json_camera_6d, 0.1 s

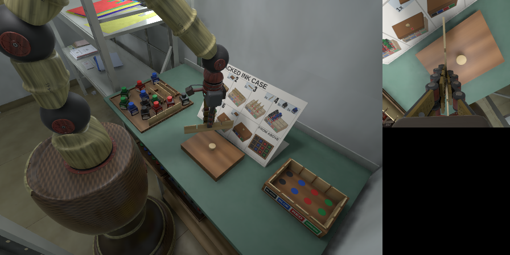R 73 -18 804, 0 69 72, 17 71 -68, 2. Base. Camera 715, -2 -70 -72
{"arm": {"position": [0.073, -0.018, 0.804], "rotation": [0.986, -0.120, 0.115, 0.166, 0.712, -0.682], "gripper": 0.002}, "base": [0.000, 0.000, 0.000]}

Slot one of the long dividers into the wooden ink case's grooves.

{"arm": {"position": [0.121, 0.009, 0.782], "rotation": [1.000, -0.017, 0.010, 0.019, 0.719, -0.695], "gripper": 0.000}, "base": [0.000, 0.000, 0.000]}
